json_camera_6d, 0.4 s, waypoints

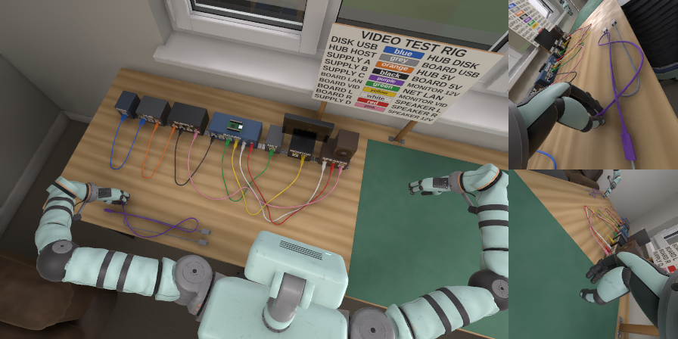R 550 75 965, 3 32 95, -97 -23 11, 20, tips 13 23 104, 20 56 105, 6 56 106. L -481 118 1051, 1 38 92, -96 26 -9, 5, tips 13 -29 105, 21 -46 105, 5 -47 105. Base. Camera 1792, -1 -38 -93
{"right": {"position": [0.550, 0.075, 0.965], "rotation": [-0.254, 0.918, -0.304, -0.967, -0.231, 0.109], "gripper": 0.020, "thumb": [0.013, 0.023, 0.104], "index": [0.020, 0.056, 0.105], "middle": [0.006, 0.056, 0.106]}, "left": {"position": [-0.481, 0.118, 1.051], "rotation": [0.272, 0.889, -0.369, -0.962, 0.256, -0.092], "gripper": 0.005, "thumb": [0.013, -0.029, 0.105], "index": [0.021, -0.046, 0.105], "middle": [0.005, -0.047, 0.105]}, "base": [0.000, 0.000, 0.000]}

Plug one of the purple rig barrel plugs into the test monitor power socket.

{"right": {"position": [0.550, 0.076, 0.965], "rotation": [-0.254, 0.918, -0.304, -0.967, -0.231, 0.108], "gripper": 0.020, "thumb": [0.013, 0.023, 0.104], "index": [0.020, 0.056, 0.105], "middle": [0.006, 0.056, 0.105]}, "left": {"position": [-0.461, 0.061, 1.044], "rotation": [0.272, 0.889, -0.368, -0.962, 0.257, -0.091], "gripper": 0.000, "thumb": [0.015, -0.050, 0.096], "index": [0.018, -0.037, 0.102], "middle": [0.005, -0.038, 0.100]}, "base": [0.000, 0.000, 0.000]}
